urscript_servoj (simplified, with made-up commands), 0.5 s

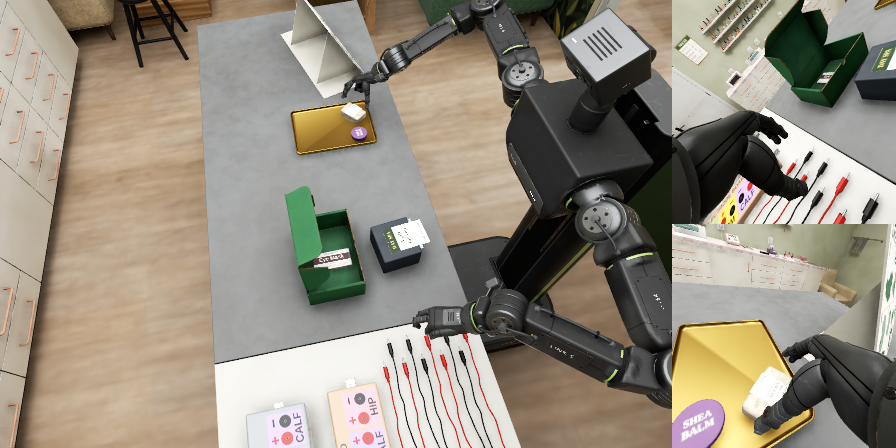R joints 70 101 -97 105 50 -26 89, 433 -542 74, 33 29 -90, 67 -75 0, 81, tips 13 -9 104, 20 88 105, 5 88 106, -9 34 55, -18 33 50. L joints 39 89 -41 131 68 -51 29, 441 291 172, 8 -3 -100, -94 34 -9, 60, tips 12 -3 104, 20 -76 105, 5 -75 105, -8 -34 56, -18 -33 50. Torso joints 692. Base. Camera 679 547 1156, -6 -50 -86, -98 20 -4
right: servoj([1.2225, 1.7649, -1.6927, 1.8243, 0.8678, -0.4478, 1.5607])
right: rq_move(0)
right: set_thumb([0.013, -0.009, 0.104])
right: set_index([0.020, 0.088, 0.105])
right: set_middle([0.005, 0.088, 0.106])
right: set_ring([-0.009, 0.034, 0.055])
right: set_little([-0.018, 0.033, 0.050])
left: servoj([0.6863, 1.5452, -0.7242, 2.2944, 1.1938, -0.8872, 0.5112])
left: rq_move(66)
left: set_thumb([0.012, -0.003, 0.104])
left: set_index([0.020, -0.076, 0.105])
left: set_middle([0.005, -0.075, 0.105])
left: set_ring([-0.008, -0.034, 0.056])
left: set_little([-0.018, -0.033, 0.050])
set_torso([0.692])
set_base([0.000, 0.000, 0.0000])

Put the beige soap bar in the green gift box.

right: servoj([1.2310, 1.6864, -1.7784, 1.7868, 0.6602, -0.4651, 1.8181])
right: set_thumb([0.013, -0.008, 0.104])
right: set_index([0.020, 0.087, 0.104])
left: servoj([0.6865, 1.5432, -0.7241, 2.2930, 1.1937, -0.8886, 0.5103])
left: rq_move(65)
left: set_little([-0.018, -0.033, 0.049])
